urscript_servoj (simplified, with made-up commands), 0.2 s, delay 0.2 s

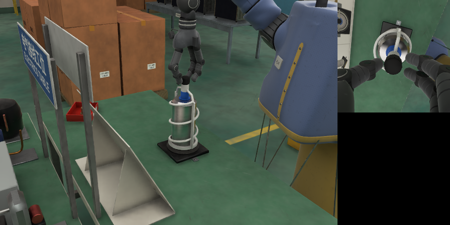R joints 136 22 -109 126 -64 34 -18, 545 1 312, 0 1 -100, -84 -54 -1, 39, tips 0 -31 177, 15 30 178, -15 30 178. Torso joints 537. Camera 807 1102 720, -16 -88 -44, -98 17 1
servoj([2.3734, 0.3917, -1.9043, 2.1918, -1.1118, 0.5855, -0.3208])
rq_move(190)
set_thumb([0.000, -0.031, 0.177])
set_index([0.015, 0.030, 0.178])
set_middle([-0.015, 0.030, 0.178])
set_torso([0.537])

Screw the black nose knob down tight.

servoj([2.4086, 0.3775, -1.9473, 2.1975, -1.0620, 0.5922, -1.0839])
set_index([0.015, 0.031, 0.178])
set_middle([-0.015, 0.031, 0.178])
